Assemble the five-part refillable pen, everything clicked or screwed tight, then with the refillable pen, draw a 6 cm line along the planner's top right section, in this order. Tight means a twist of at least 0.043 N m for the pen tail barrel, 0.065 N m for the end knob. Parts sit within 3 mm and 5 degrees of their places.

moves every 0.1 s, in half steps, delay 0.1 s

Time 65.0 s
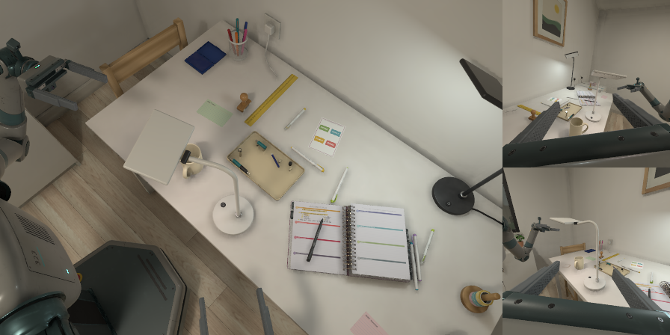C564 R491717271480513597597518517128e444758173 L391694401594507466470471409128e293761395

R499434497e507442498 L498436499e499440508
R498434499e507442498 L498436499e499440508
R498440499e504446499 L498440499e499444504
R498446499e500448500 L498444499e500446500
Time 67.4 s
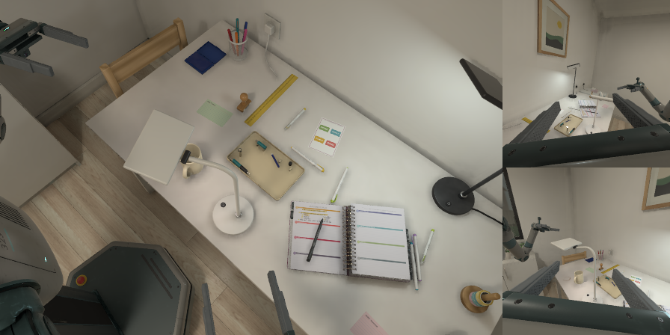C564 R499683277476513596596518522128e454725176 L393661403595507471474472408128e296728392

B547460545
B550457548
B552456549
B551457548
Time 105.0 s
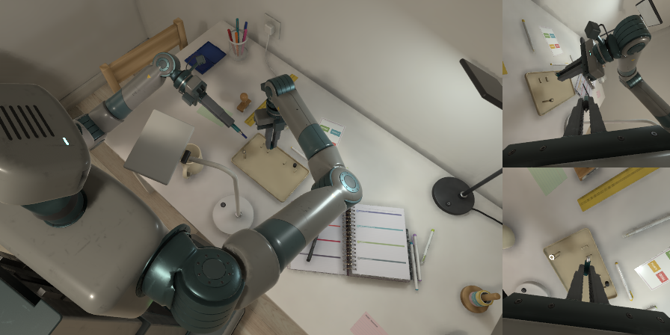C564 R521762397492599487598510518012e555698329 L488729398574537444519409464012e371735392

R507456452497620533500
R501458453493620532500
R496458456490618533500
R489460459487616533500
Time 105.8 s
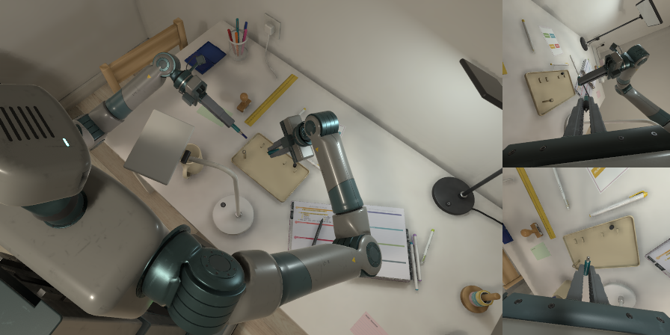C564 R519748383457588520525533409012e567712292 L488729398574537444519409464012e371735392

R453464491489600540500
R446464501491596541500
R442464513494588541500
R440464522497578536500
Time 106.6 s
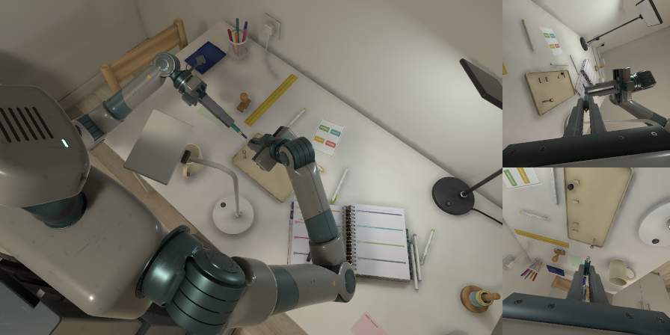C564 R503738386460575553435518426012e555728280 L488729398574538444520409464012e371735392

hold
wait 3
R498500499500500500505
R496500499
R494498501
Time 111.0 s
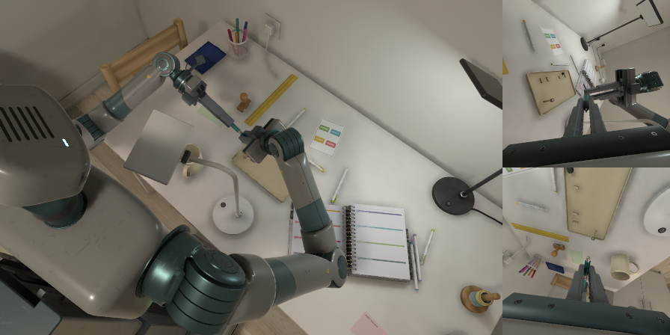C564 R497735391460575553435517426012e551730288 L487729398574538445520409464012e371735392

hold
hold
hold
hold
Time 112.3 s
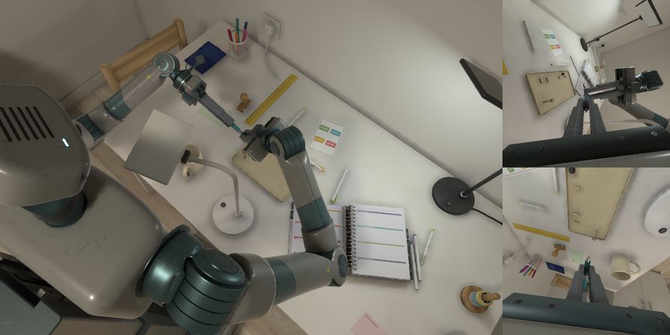C564 R498735391460575552436517425012e551729289 L487729398575537445519409464012e371735392

R495494493
R493496492
R492498494
R492502494
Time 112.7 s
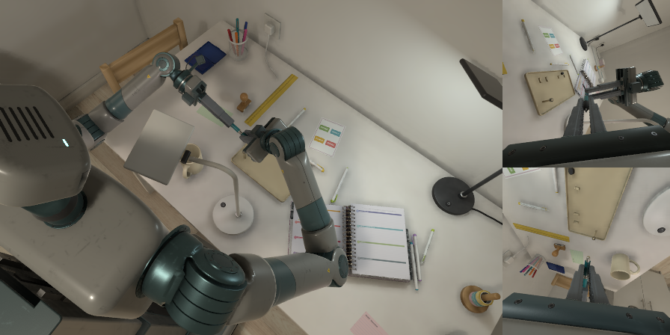C564 R498734391460575553435518426012e552729289 L487729398574537444519408465012e371735392

R492504497
R493506499
R496506502
R496504505
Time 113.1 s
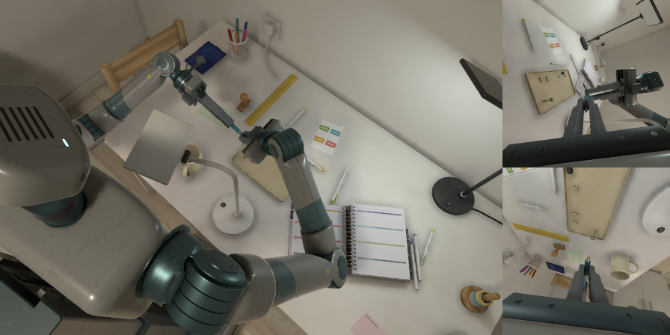C564 R497735390460575553435518426012e551730288 L487730398574538444520409464012e371735392

R499502504
R500498503
R500494500
R496490502
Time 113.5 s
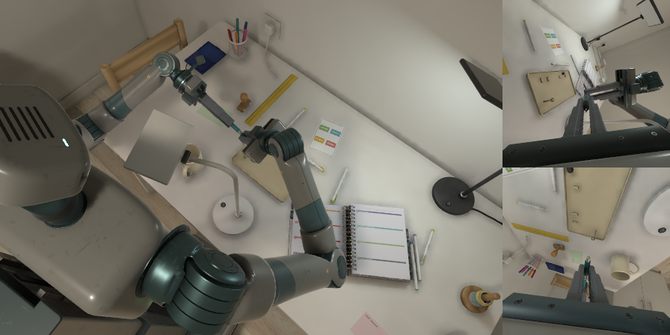C564 R497736391460575553435517426012e551730288 L487730398574538445520409464012e371735392

R492490504
R491492505
hold
R492494504
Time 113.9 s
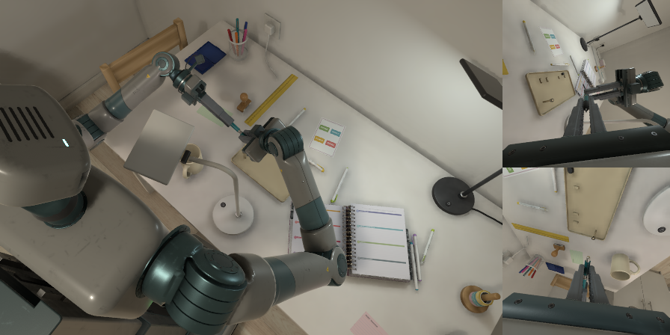C564 R497735391460575552435517426012e551729290 L487729398574537445519409465012e371735392

hold
hold
R496496499
R501498496
R503500492
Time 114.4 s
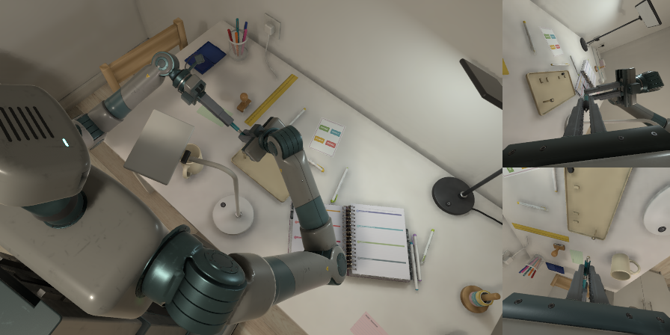C564 R497735391460575552435517426012e551729290 L487729399574537445519409465012e370735392

R507500491
hold
R504500495
hold
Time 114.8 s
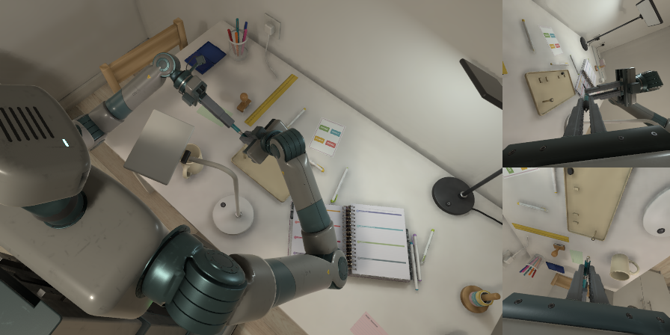C564 R498735390459575553435517426012e551730288 L488730398574538444520409464012e371735392

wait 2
R498498499
R497498500
hold
R494498501
hold
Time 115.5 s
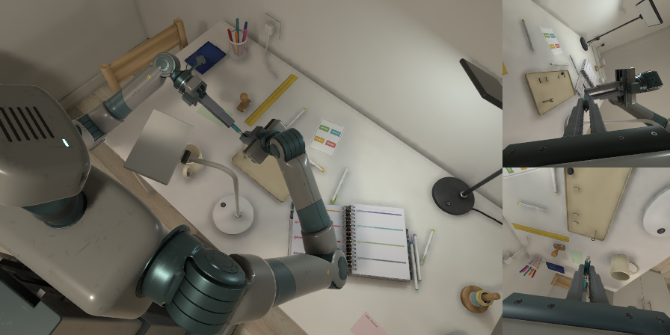C564 R498735390460575553435517426012e551730288 L488729398574537444520409464012e371735392

R494496501
hold
R496496502
hold
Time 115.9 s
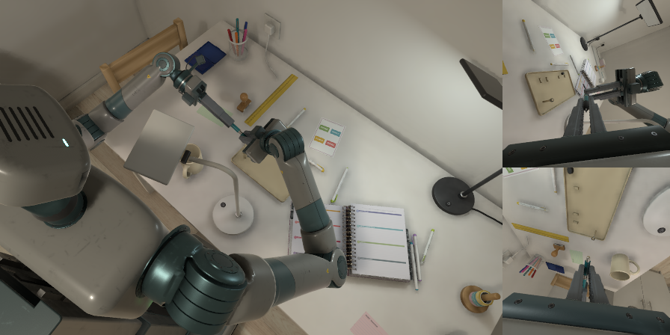C564 R497735391460575553435517426012e551730288 L487729398574537444519409464012e371735392

hold
hold
R497496498
R500496497
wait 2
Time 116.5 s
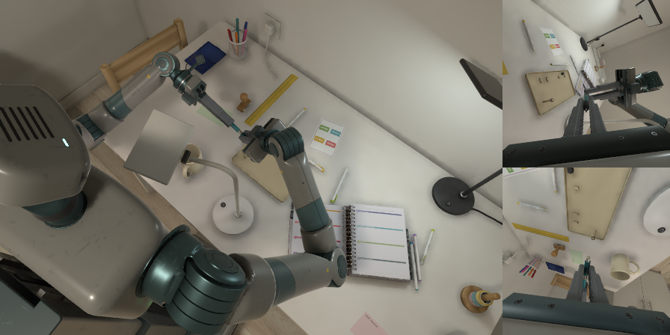C564 R497735391460575553435517426012e551730289 L487729398574537444519409464012e371735392

R498496499
hold
R498494499
hold
hold
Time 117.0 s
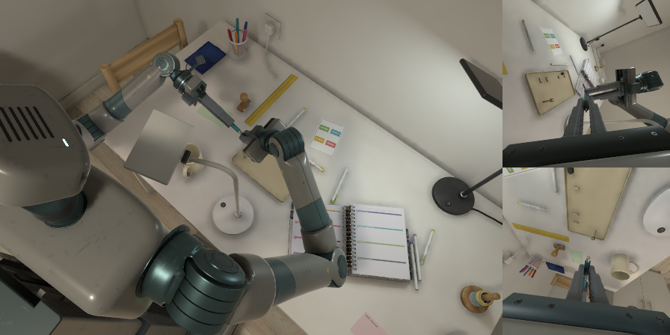C564 R497735391460575552435517426012e551729289 L487729398574537444519409465012e371735392

hold
R497496500 L500500497472486523500e507502498
R496498502 L501500496443470544500
L501498496419460561500
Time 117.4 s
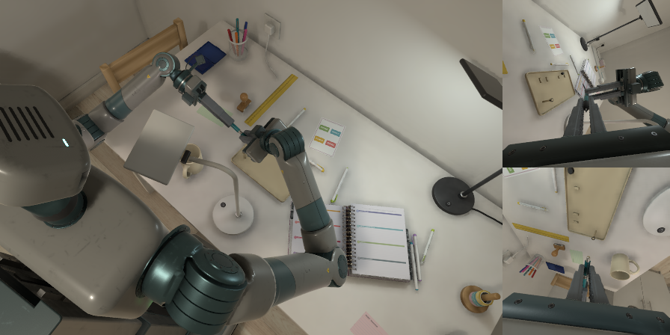C564 R497735391460575552435517426012e551729289 L487729398574537444522408468012e371735392

L501498496414456565500
R496498502 L501498496413456566500
R496500502 L501500496413456566500e501496506
L501498498413456566500
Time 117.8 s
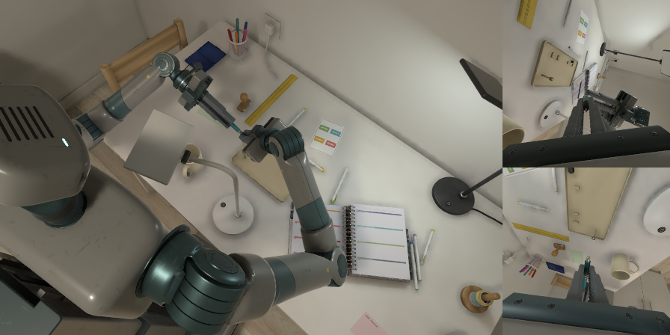C564 R497734391460575553435517426012e551729289 L487729398574537445556420522012e370734393

R498500496 L498498499414458565500
L498496499414458565500
L498498499414458565500e499494507
L500498500414456565500
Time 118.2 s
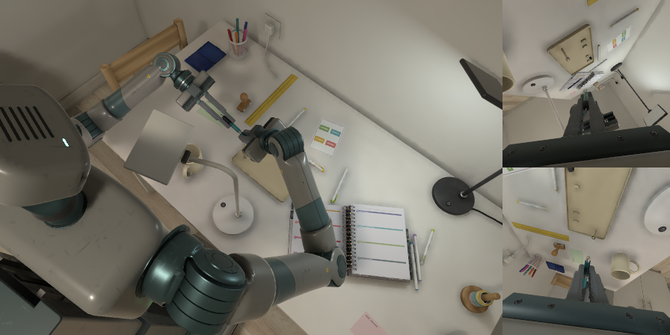C564 R497735391460575553435517426012e551730289 L488729398574537444567469568012e369734394

R498498499 L500498500419458561500
L500498500443470544500
hold
L500498497
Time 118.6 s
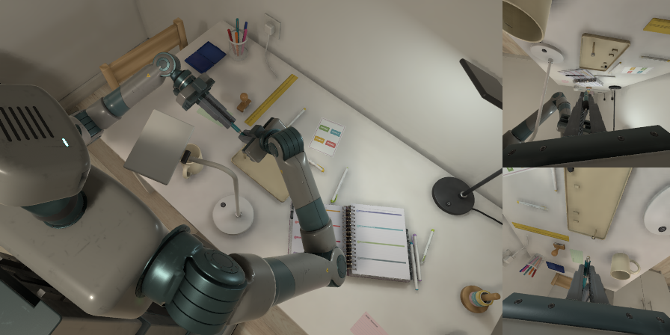C564 R497735391460575553435518426012e551730289 L488729398574537444549527583012e368732395

hold
hold
R498498499
R496496502
hold
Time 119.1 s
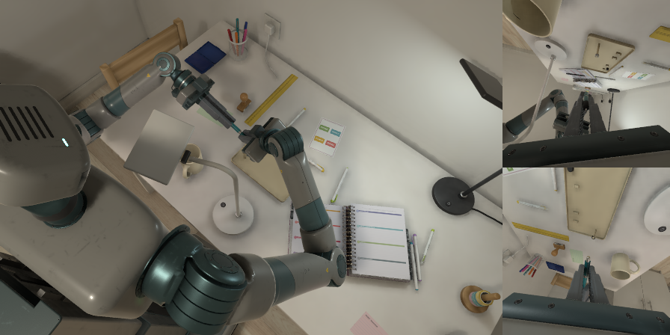C564 R497735391460575553435517426012e551730289 L488729398574538444546532583012e368732395

R493496502
hold
hold
hold
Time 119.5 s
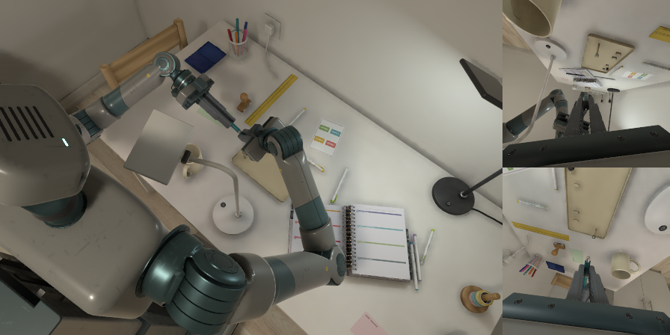C564 R496734392460575553435517426012e550730290 L487729398574537444546532583012e368732395

L501498496534516476500e509506495
L501498496568534449500
L501498496595548427500
L501500496603552421500
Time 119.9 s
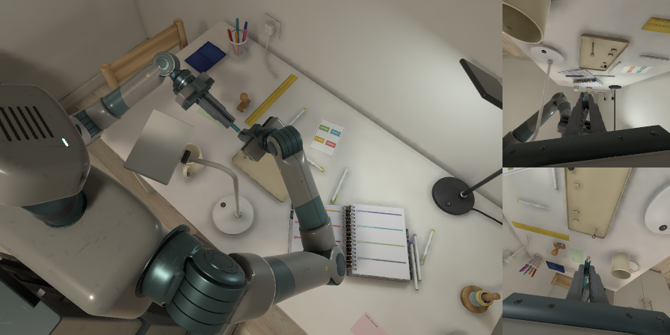C564 R496734392460575553435518426012e550730290 L487729398574538445555513582012e369733395

L501500496606552420500e512508491
L501500496606552420500
L502498497606552420500
L502498497606554420500e513506493
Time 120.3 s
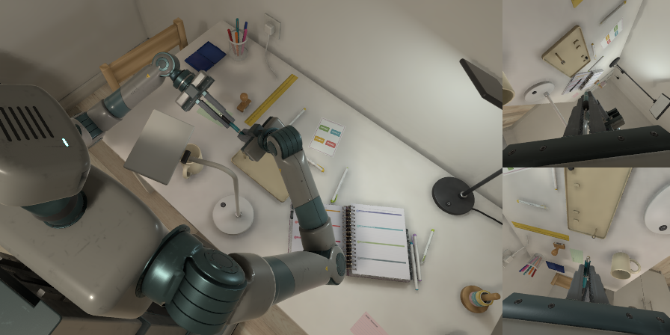C564 R496734392460575553435518426012e550730290 L487729398574537445565441548012e370734393

L502498497606554420500
L502500497606552420500
L501500496606552420500
L501500496606552420500e512508491
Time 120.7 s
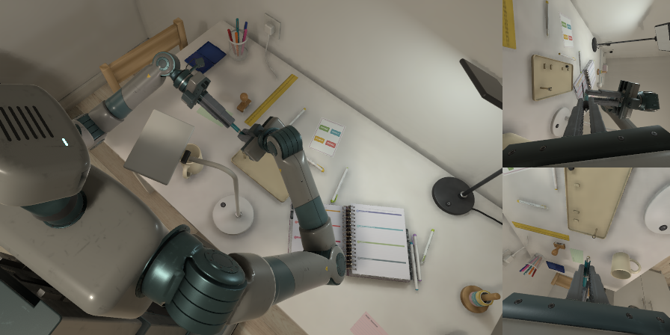C564 R496734392460575553435518426012e550730290 L487729398574538444533407481012e371735392

L502498497606554420500
L502498497606554420500
L502498497604554419500
L501500498604552419500e511506493
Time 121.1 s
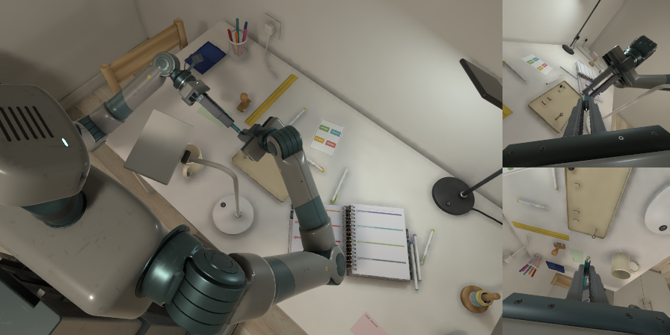C564 R496734392460575553435518426012e550730290 L487729398574538444478435427012e372736391

L501498498604552419500
L501498498606552420500
L502498497606552420500e511504496
R497498498502500501514 L502498497599550425500
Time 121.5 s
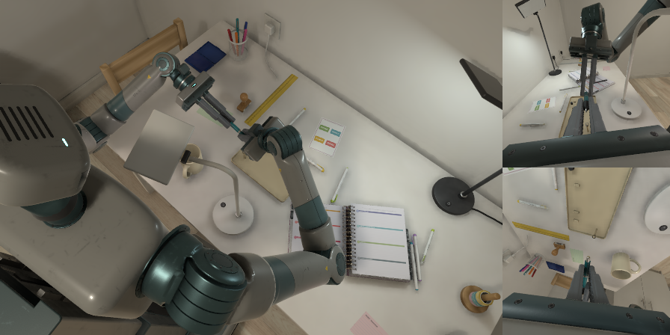C564 R496734392460575553435518426012e550730290 L487729398574537444438505421012e373736390

R497498498502500501512 L502498497570536446500
hold
L498498499512506491500
R498498499503498502500 L498498499498498503500
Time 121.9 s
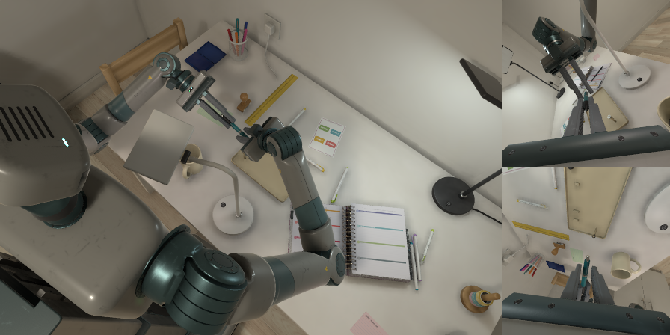C564 R496734392460574553435518426024e550730290 L488729398574537444435558451012e374737390

R501498498520496510500 L498498499471486521500
R504498501540494516500e489528400 L500498500442470538500e502504494
R510496500560494517500 L502498501419460551500
R512492501571492513500 L506496502410456554500
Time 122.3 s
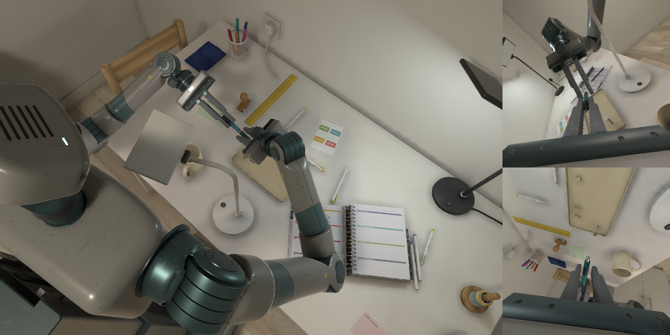C564 R496734392455567559436521426024e549732283 L488729398575537444433545440012e373737390

R513490503578492505500 L506496505410458554500
R515490507578490498500 L507494511413462549500
R515492510573492491500 L507496511423468544500e505504497
R514492508563492488500 L505496509433472537500e507506495
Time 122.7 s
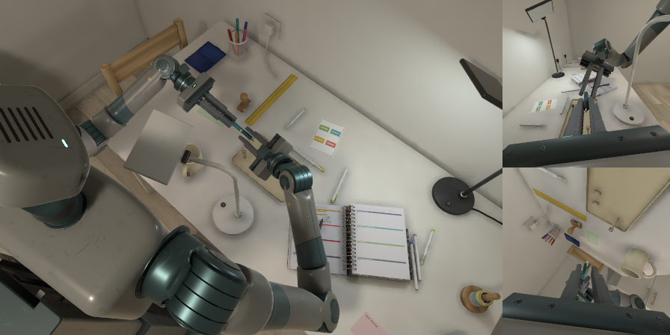C564 R498733393448535578439548437024e544737261 L489729399577531445447485417012e373738388

R512494507554492486500 L505496507443476531500
R513494505550492485500 L503494505448480528500
R511494506549490483500 L505494507448480528500
R509492507552488479500 L505496507447482529500
